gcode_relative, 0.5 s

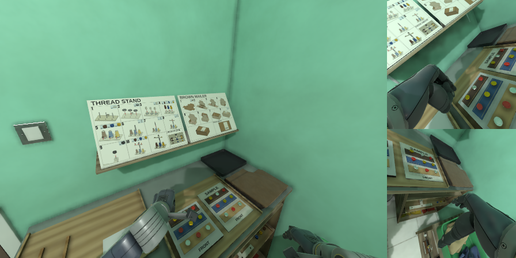R 344 -363 108, 5 -4 -100, 95 -31 6, 96, tips 15 -12 123, 21 106 124, 4 106 125, -13 107 122, -28 104 102. L 519 34 159, 33 -10 -94, -94 2 -34, 0, tips 21 -44 80, 18 -48 125, 6 -44 74, -10 -40 66, -23 -38 59. Base. Camera 125 -10 636, 94 -10 -33, -10 -99 0

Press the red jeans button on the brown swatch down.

T2 G91 G1 X-7.4 Y8.9 Z0.3
